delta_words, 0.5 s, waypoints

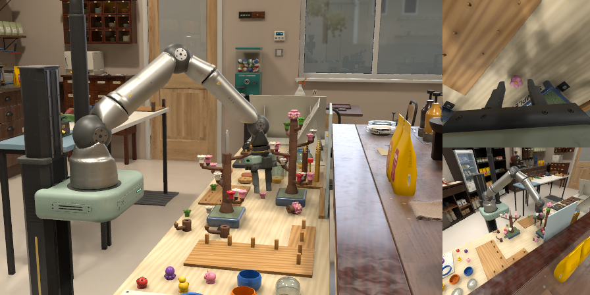R 148 490 1725, 8 99 -12, 82 0 58, 44. Camera 526, 0 19 98, 100 0 0

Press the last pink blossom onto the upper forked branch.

R left 1 down 17 tipaway 0
